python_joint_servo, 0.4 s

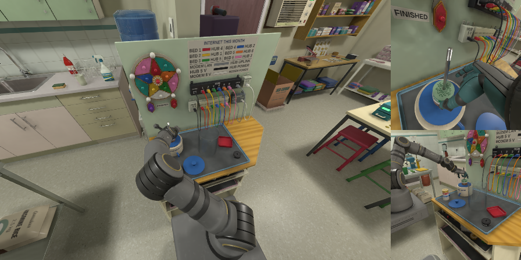R joints -60 48 -56 100 10 14 89, 612 95 176, 46 27 -84, 51 -86 0, 47, tips 13 -1 104, 13 80 106, 6 37 62. Torso joints 569. Base. Head -18 44. Camera 18 134 766, 68 -22 -69, -31 -95 0
arm.servo_j([-1.054, 0.840, -0.973, 1.737, 0.177, 0.245, 1.561])
arm.gripper.move(0.047)
arm.move_thumb(0.013, -0.001, 0.104)
arm.move_index(0.013, 0.080, 0.106)
arm.move_middle(0.006, 0.037, 0.062)
torso.move(0.569)
base.move(0.000, 0.000, 0.000)
head.move(-0.315, 0.768)

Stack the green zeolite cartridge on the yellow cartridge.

arm.servo_j([-1.018, 0.903, -0.939, 1.687, 0.198, 0.236, 1.579])
arm.move_index(0.013, 0.080, 0.105)
arm.move_middle(0.006, 0.037, 0.061)
head.move(-0.313, 0.768)
